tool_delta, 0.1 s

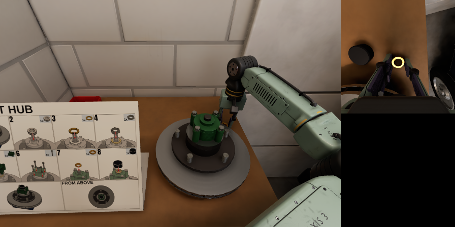R 228 461 484, 0 100 0, 97 0 -22, 30. Base. Camera 488, 0 65 76, 100 0 0

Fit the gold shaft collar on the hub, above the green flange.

R500499452500500492487 B500500500
